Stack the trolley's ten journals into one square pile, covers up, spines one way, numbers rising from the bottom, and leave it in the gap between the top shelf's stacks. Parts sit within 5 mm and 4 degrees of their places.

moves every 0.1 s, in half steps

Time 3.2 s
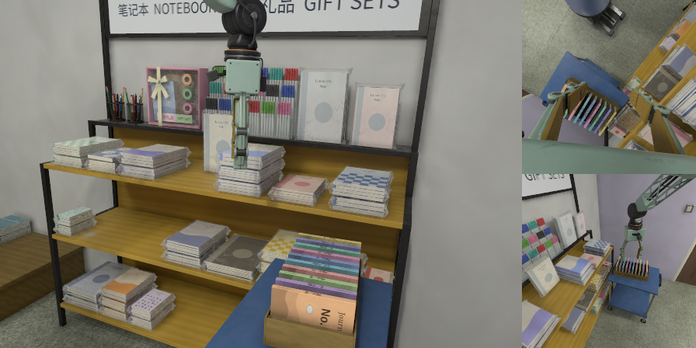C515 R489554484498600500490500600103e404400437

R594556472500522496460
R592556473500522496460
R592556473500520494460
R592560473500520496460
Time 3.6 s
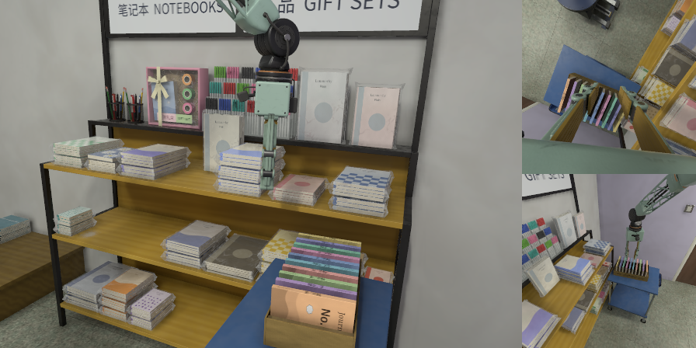C515 R508566478498600500506500600045e420412437

R590560473500520496469
R590564473500520494500
R585568475500518494500
R581570477500516494500
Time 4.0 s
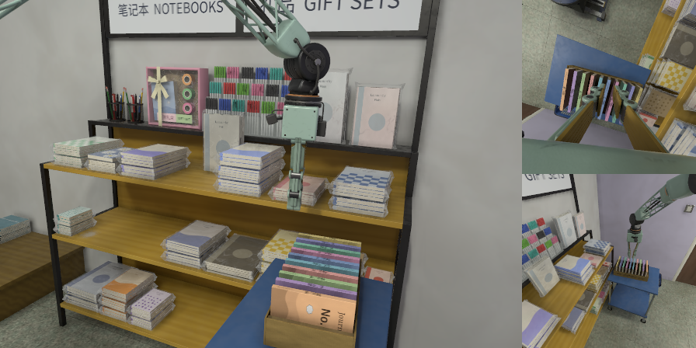C515 R525579473498600500519500598021e435426437

R580576475500514496500
R575580477500512496500
R564578482500510494500
R552572486500508494500
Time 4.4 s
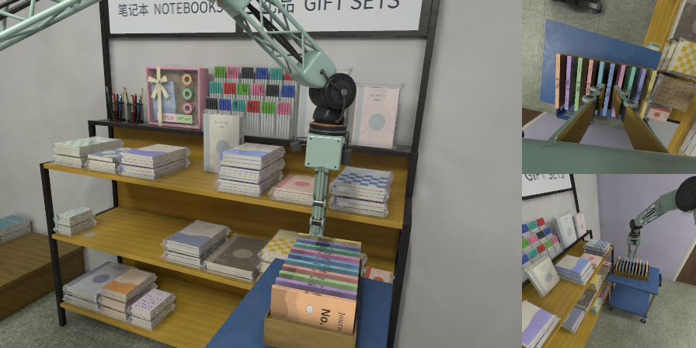C515 R540595469498600500527501596021e448443436

R535554491
R519536495
R506514500
hold
